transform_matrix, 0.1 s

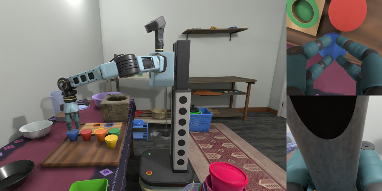R 523 -323 1078, 95 31 -5, 31 -95 0, 0, tips 19 12 115, 19 -17 84, -19 -20 80, -19 10 103. L 514 439 792, 0 0 -100, -39 92 0, 5, tips 18 10 131, 19 -12 131, -19 -9 131, -19 12 131. Base. Camera 118 1118 1106, 5 -97 -22, -100 -5 -2
right matrix: 0.045 0.309 0.950 0.523 0.016 -0.951 0.308 -0.323 0.999 0.001 -0.048 1.078; gripper: 0.000; thumb: 0.019 0.012 0.115; index: 0.019 -0.017 0.084; middle: -0.019 -0.020 0.080; ring: -0.019 0.010 0.103
left matrix: -0.919 -0.394 -0.004 0.514 -0.394 0.919 0.001 0.439 0.003 0.002 -1.000 0.792; gripper: 0.005; thumb: 0.018 0.010 0.131; index: 0.019 -0.012 0.131; middle: -0.019 -0.009 0.131; ring: -0.019 0.012 0.131
base: 0.000 0.000 0.000

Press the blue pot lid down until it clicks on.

right matrix: 0.069 0.308 0.949 0.523 0.027 -0.951 0.307 -0.322 0.997 0.004 -0.074 1.080; thumb: 0.019 0.025 0.104; index: 0.019 -0.021 0.085; middle: -0.019 -0.023 0.084; ring: -0.019 0.018 0.092
left matrix: -0.919 -0.394 -0.001 0.521 -0.394 0.919 0.002 0.440 0.000 0.002 -1.000 0.791; gripper: 0.000; thumb: 0.018 0.005 0.131; index: 0.019 -0.007 0.131; middle: -0.019 -0.005 0.131; ring: -0.019 0.007 0.131
